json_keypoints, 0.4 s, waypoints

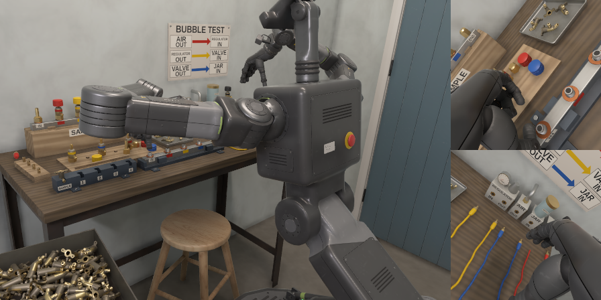R 453 -223 235, 0 0 -100, 100 0 0, 96, tips 15 -12 123, 21 106 124, 4 106 125, -13 107 122, -28 104 102. L 463 254 60, -1 0 -100, -93 37 1, 17, tips 17 -25 106, 17 -69 107, 6 -44 74, -10 -40 66, -21 -39 60. Base. Camera -509 857 479, 67 -66 -35, -69 -73 6
{"right": {"points": [453.0, -222.6, 354.6, 394.6, -222.5, 234.8, 510.6, -222.6, 234.4], "thumb": [14.9, -12.0, 123.1], "index": [21.1, 105.6, 124.2], "middle": [3.9, 106.3, 125.3], "ring": [-12.6, 106.7, 121.6], "little": [-28.1, 104.4, 102.2]}, "left": {"points": [463.5, 254.6, 180.2, 445.5, 261.3, 60.3, 479.7, 247.5, 60.0], "thumb": [16.7, -24.7, 106.5], "index": [17.2, -69.4, 107.4], "middle": [6.3, -43.7, 74.1], "ring": [-9.9, -39.9, 65.7], "little": [-21.5, -39.2, 59.5]}, "base": [0.0, 0.0, 0.000]}

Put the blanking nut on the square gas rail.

{"right": {"points": [452.6, -222.5, 354.6, 394.3, -222.4, 234.8, 510.3, -222.4, 234.5]}, "left": {"points": [469.4, 252.8, 181.1, 451.3, 259.6, 61.3, 485.7, 245.6, 61.0], "thumb": [16.7, -24.8, 106.5], "index": [16.9, -69.7, 107.3], "middle": [6.4, -43.7, 73.5], "ring": [-9.9, -39.9, 65.5], "little": [-21.0, -38.6, 58.8]}, "base": [-0.2, -0.2, 0.000]}
